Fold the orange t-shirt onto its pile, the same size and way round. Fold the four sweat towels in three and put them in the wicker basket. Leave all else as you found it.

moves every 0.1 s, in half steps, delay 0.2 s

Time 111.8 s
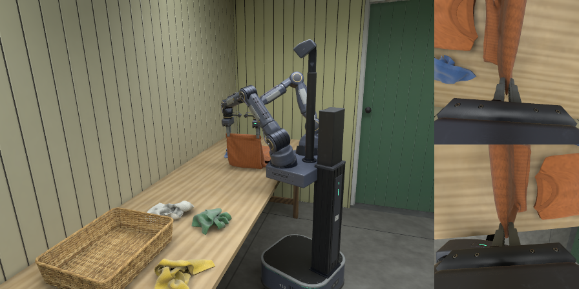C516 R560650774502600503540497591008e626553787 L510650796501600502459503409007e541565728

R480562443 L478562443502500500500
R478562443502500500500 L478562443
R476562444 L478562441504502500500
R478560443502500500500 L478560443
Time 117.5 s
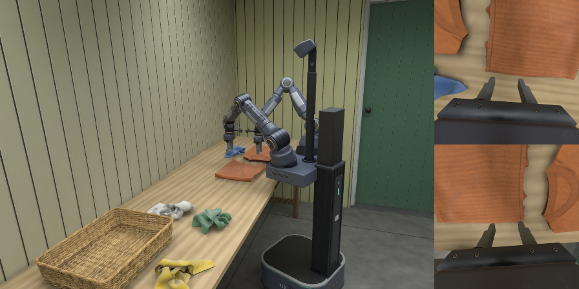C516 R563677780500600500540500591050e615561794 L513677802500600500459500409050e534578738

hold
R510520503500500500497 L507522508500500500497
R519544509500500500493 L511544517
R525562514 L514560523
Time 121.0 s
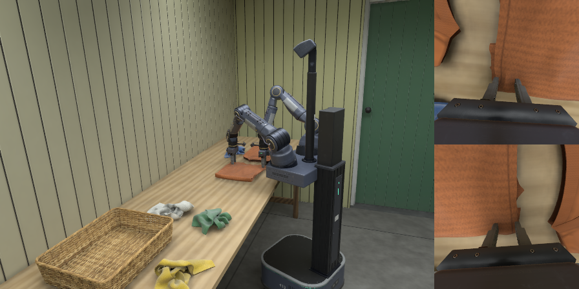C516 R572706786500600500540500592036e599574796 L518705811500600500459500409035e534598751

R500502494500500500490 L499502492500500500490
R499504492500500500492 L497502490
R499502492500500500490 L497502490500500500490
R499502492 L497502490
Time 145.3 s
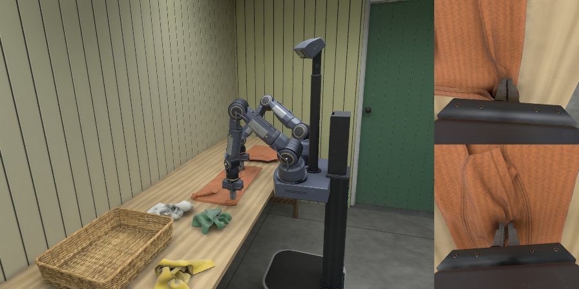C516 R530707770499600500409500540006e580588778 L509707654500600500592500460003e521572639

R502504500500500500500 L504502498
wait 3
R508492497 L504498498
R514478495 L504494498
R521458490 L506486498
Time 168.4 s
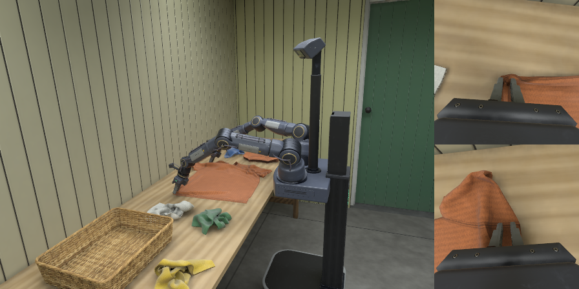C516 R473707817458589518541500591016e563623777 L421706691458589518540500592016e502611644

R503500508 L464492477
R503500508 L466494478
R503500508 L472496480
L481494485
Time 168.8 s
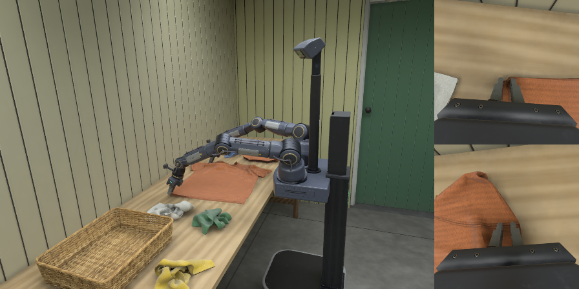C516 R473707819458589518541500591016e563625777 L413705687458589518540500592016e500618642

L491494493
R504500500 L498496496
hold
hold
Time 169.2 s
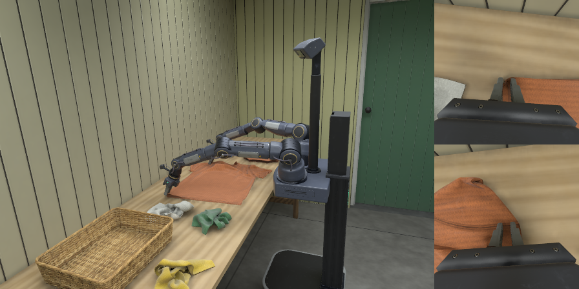C516 R473707820458589518541500591016e563626777 L409704684458589518540500592016e500623642

hold
R504492498 L504492500
R508484497 L506484498500500498500
R510472495500500498500 L508476497
R512462495 L512470495498500498500
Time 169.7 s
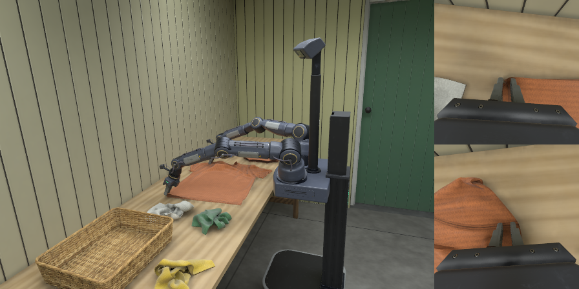C516 R473706820459589518541500591016e563625777 L409704684458589518540500592016e500623642

R515456491500500498500 L516464495
R521452490500500496500 L521460492498500498500
R525454488498498496500 L529462490500500496500
R531462486498498494500 L535468487500500494500
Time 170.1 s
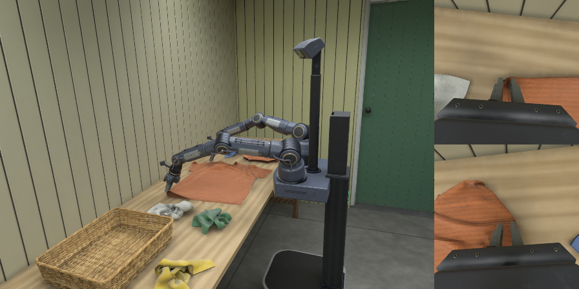C516 R475699819460590518541500591016e565618778 L412698684460590517540501592016e500617640

R539472485495500492500 L547474484497500492500
R543478481495500490500 L559478482495500490500
R551480480495500490500 L573480479495500488500
R555480478495500490500 L580482476495500488500
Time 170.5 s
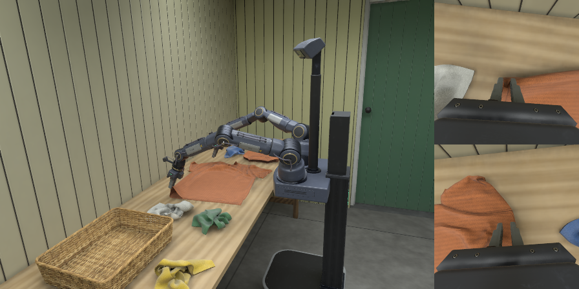C516 R482692816464592516540500591016e570608780 L420692681464592516540500592016e502605636

R561482477495500488500 L590484473495500488500
R562486477495500488500 L594486471495500488500
R564488475495500488500 L600488473495500488500
R566490475495500490500 L602490472495502488500
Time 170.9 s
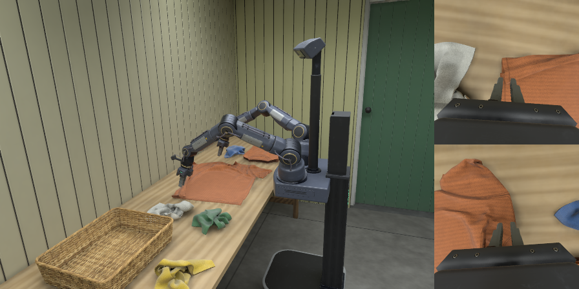C516 R493688812471595513540500592016e575598781 L437688676471595513540500592016e507591632

R566490475495500490500 L604490470495502488500
R566492477495500488500 L600492471495500488500e532456478
R562494475495500488500 L596494473495500488500
R562498475495500488500e528478504 L590498473495500488500
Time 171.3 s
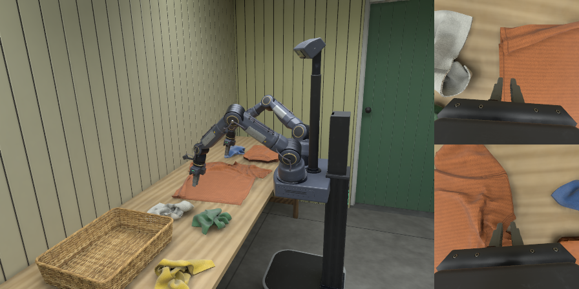C516 R506686807478597510540500592016e582589780 L457686670478597509541500591016e515578628

R561500477495500490500 L584500476495500490500
R562502477495500490500 L584502476495500490500
R562504475497500492500 L586504474497500492500
R566506473497500492500 L588506473497500492500
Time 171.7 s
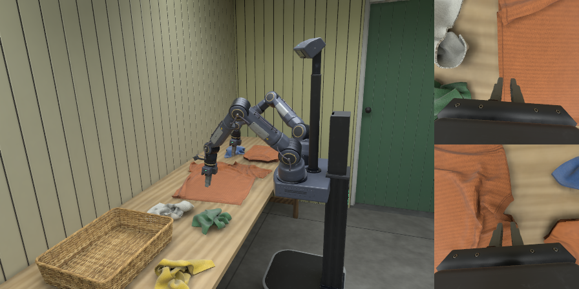C516 R519686802485599506540500591016e588583781 L476686665485599506541500591016e521570624

R566510473495500492500 L588510473497500492500
R564512475495500492500 L582514476495500492500
R562516475495500492500 L580516476495500492500
R559516478497500492500 L576516476497500490500
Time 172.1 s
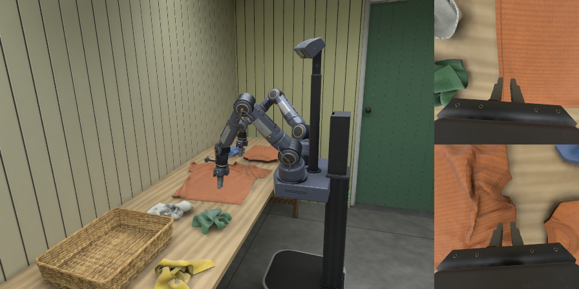C516 R532688797491599504540500591016e594578780 L493688659490599504541500591016e527565623

R553518480497500492500 L566518477497500490500
R545520481497500492500 L557522482497500492500
R537522483495500492500 L547524484495500492500
R527522488497500492500 L535524487
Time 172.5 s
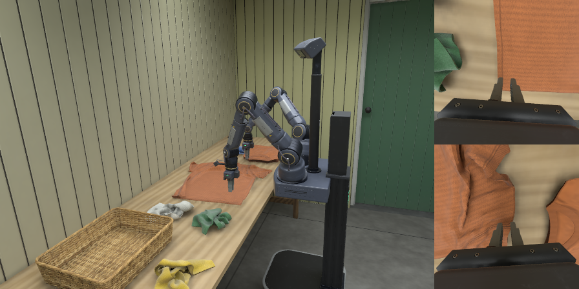C516 R544692793496600502540500591016e597575779 L508692655497600502541500591016e529563624

R520526493 L523526490498500496500
R514530493 L516528493
R510530495 L512532495e479522520
R506530496 L510530497e480522522
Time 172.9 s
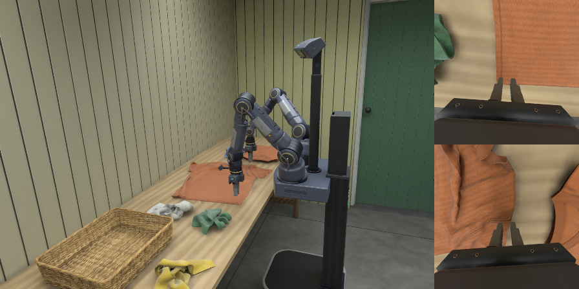C516 R549697791500600500540500591016e596577780 L514697653500600500540500591016e527564629

R504526498 L506526496e482518523
R502520498 L504522498
R502516498 L502516498
R502512500 L502512498
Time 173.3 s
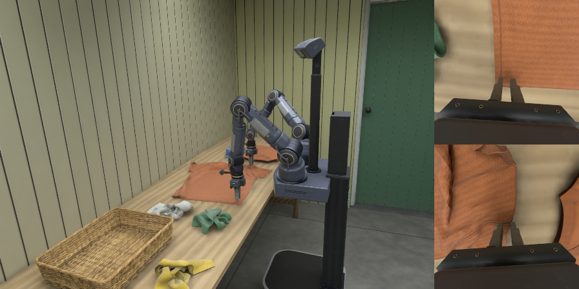C516 R550704790500600500540500591016e594580781 L516703652500600500540500591016e524568633

hold
hold
hold
L502500500
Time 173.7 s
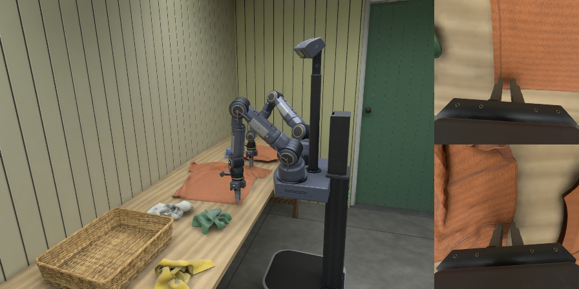C516 R550706790500600500540500591016e592582782 L516705652500600500540500591016e522570637

R502500498
R502502498 L502502500
R502504498 L502504498
R500504498
R500504498 L500502500
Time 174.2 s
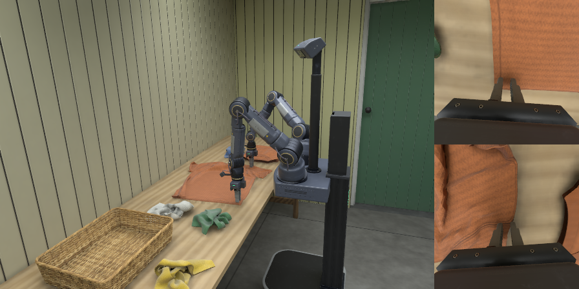C516 R550706790500600500540500591016e592582782 L516706652500600499540500591016e522570637

L500504500
R502502500
R502504500 L502504498
hold
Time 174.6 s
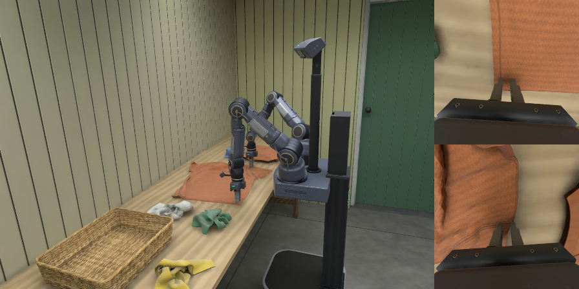C516 R550707790500600500540500591016e592583782 L516707652500600500540500591016e521571638

R500504498 L502504498
hold
R502502498 L502502498
R508502495 L500502496
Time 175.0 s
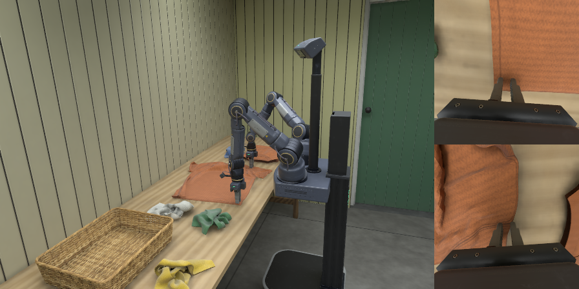C516 R550708790500600500540500591016e591583782 L516707652500600500541500591016e521572639

R516502493 L497504492
R527502488 L493502486
R535502483 L491502483
R539502481 L491502481
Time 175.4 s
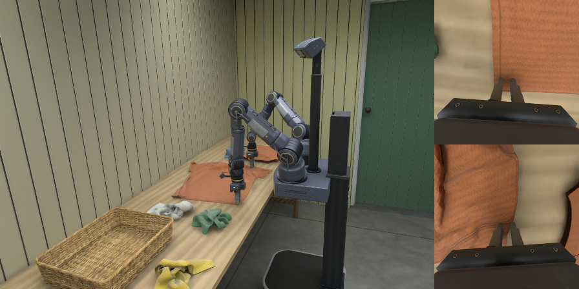C516 R551708789500600500541500591016e592582782 L515708651500600500541500591016e521572639

R539504481 L492502479
R537502481 L492502479
R539502481 L493502480
R539504481 L491502481
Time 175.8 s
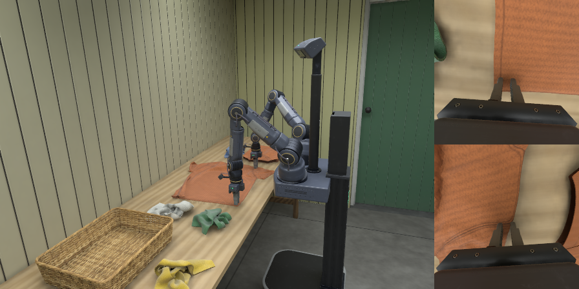C516 R558708786499600500541500591016e594580781 L513708648500600500540500591016e520572634

R539502481 L491502481
R533502484 L493502482
R523504488 L497502488
L499502492
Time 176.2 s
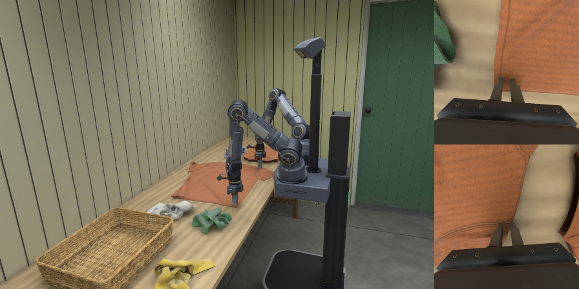C516 R565708783500600500540500591016e595577780 L511708644500600500541500591016e519573630

R508502497
hold
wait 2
R506496498500496498500 L500498498500504500500
R506490498500492498500 L500492498500508500500
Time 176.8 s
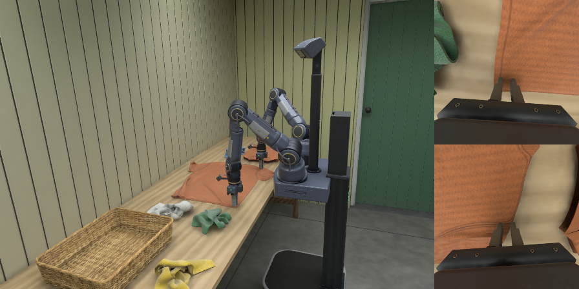C516 R567708782500600500540500591016e595576779 L511708643500600500540500591016e519573629

R504478496500488500500 L502482498500512500500
R502470496500484500500 L502476498500516500500
R504466494500478500500 L502472498500520500500
R505466490500474500500 L502470498500526500500
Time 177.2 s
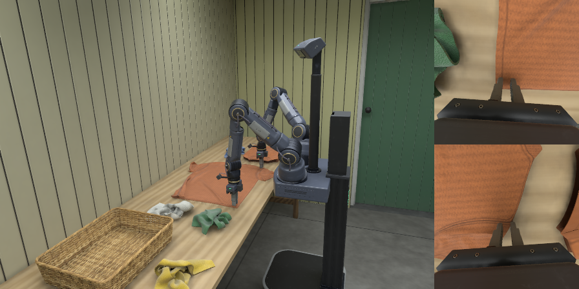C516 R567705782500600500535500594016e597575779 L511705643500600500546500589016e520571626

R507474487498470500500 L502476498500530500500
R509482483498464500504 L502484498502536500504
R510488477500462500500 L500488500502538500500
R514488471500462500506 L500490498500538500506
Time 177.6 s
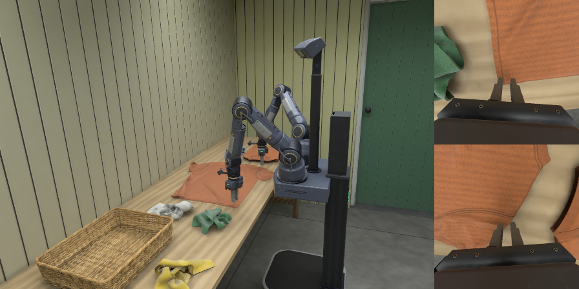C516 R568699780500600499515501599016e603571777 L511700643500600500563500578016e524568620

R518490467500460500500 L500490498500540500500
R519490464500460500500 L500492496500538500500
R521492458500460500500 L500492496500538502500
R523490454500462500505 L500492496500540502504
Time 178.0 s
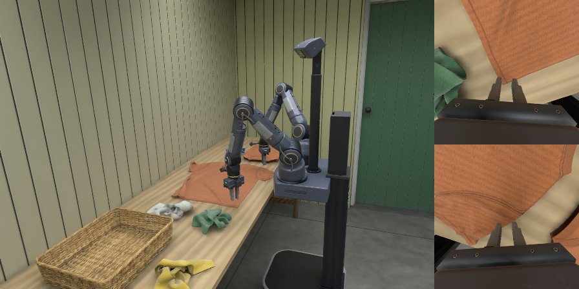C516 R571697774500600500487500599022e605568776 L511698643500600500582499557022e525568615

R523492454500462500500 L502492496500540500500
R525494454500460500500 L502494496500540500500
R525494456500460500500 L500494496500538500500
R525494458500462500504e504494494 L500494498500538500504
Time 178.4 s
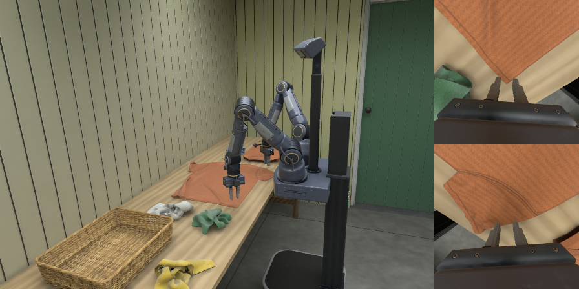C516 R575695765500600500460500591027e606565773 L511697642500600500595500532026e526568612

R523496460500462500500e504496496 L500496496500540500500
R521498464500462500500e500498494 L500496496500540500500
R518498469498460500500e498496494 L500498498500538500500
R518498473498460500503e496498496 L502498498500538500500
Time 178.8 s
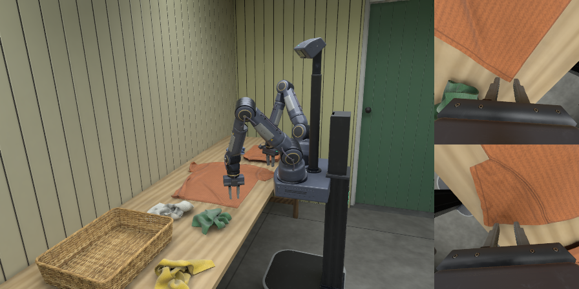C516 R580695756501600500436500577031e607564771 L510696642500600500600500504030e526568609

R514504479500464500500e490502501 L502504500500536500500
R513510483500470500500 L502510500500530500503
R509520487500476500500 L502518500500526500500
R509526491500478500500 L502524500500522500500
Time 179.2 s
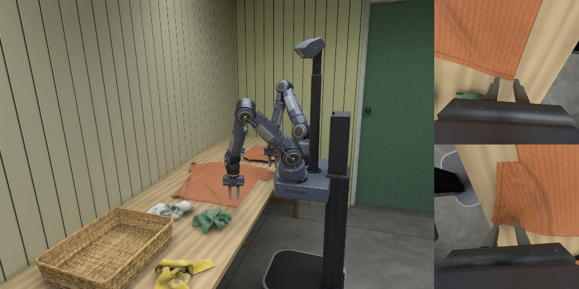C516 R583695751501600500418501557034e606563770 L510696641500600500597500478030e526569606

R508528493500482500500 L502528500500518500500
R506524496500486500500 L502524500500514502500
R504518498500490500500 L502518500500510502500
R504512498500494500500 L502510500500506500500
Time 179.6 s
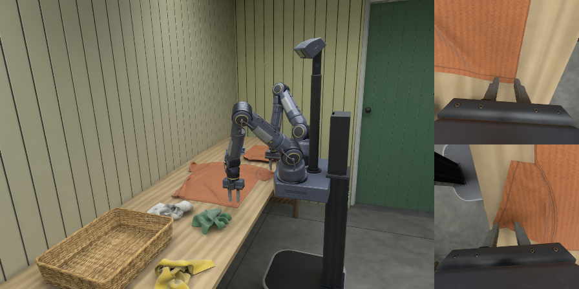C516 R584700749501600500410501544034e600568773 L510702641501600500593499463033e522573607

L502506500
R502502500
R502500500
hold
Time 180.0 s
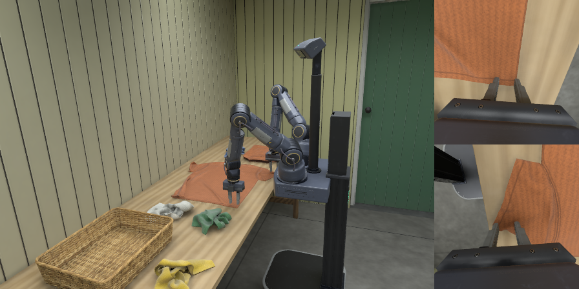C516 R584702749501600500409501540034e598571775 L510704642500600500591500460033e520575608

hold
R502502498 L502500498
L502502498
R502504500 L502504500
R500504500 L500504500
R500504500 L500504500
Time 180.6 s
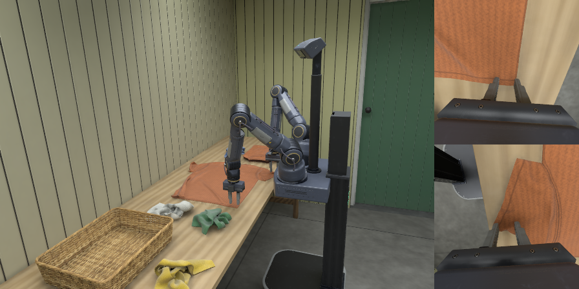C516 R584703749501600500409501540034e597572776 L510704641500600500592500460033e520575609

R502504500 L502504498
R502504500 L502504500
R502504500 L502504500
R502504500
